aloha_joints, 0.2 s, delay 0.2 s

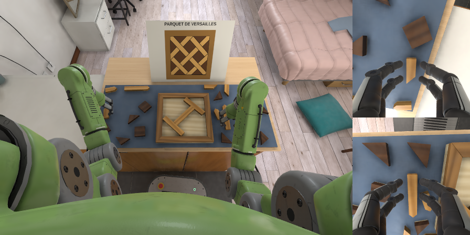R joints 3 -6 22 101 108 162 9, 431 -216 51, 0 0 -100, -10 99 0, 34, tips 18 -25 147, 18 25 147, -18 25 147, -18 -25 147. L joints 29 -8 43 77 123 145 19, 428 393 53, 0 0 -100, -27 96 0, 35, tips 18 26 147, 18 -25 147, -18 -25 147, -18 25 147. Torso joints 747. Base. Head 5 64. Camera 94 7 752, 43 4 -90, 9 -100 0
[0.514, -0.146, 0.743, 1.346, 2.138, 2.527, 0.325, 0.28, 0.018, 0.026, 0.147, 0.018, -0.025, 0.147, -0.018, -0.025, 0.147, -0.018, 0.025, 0.147, 0.055, -0.110, 0.392, 1.768, 1.884, 2.825, 0.155, 0.27, 0.018, -0.025, 0.147, 0.018, 0.025, 0.147, -0.018, 0.025, 0.147, -0.018, -0.025, 0.147, 0.747, 0.000, 0.000, 0.000, 0.095, 1.122]

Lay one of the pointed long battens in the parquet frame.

[0.515, -0.146, 0.743, 1.346, 2.138, 2.527, 0.325, 0.27, 0.018, 0.026, 0.147, 0.018, -0.026, 0.147, -0.018, -0.025, 0.147, -0.018, 0.025, 0.146, 0.056, -0.065, 0.276, 1.804, 1.990, 2.709, 0.259, 0.27, 0.018, -0.025, 0.147, 0.018, 0.025, 0.147, -0.018, 0.025, 0.147, -0.018, -0.025, 0.147, 0.747, 0.000, 0.000, 0.000, 0.095, 1.122]
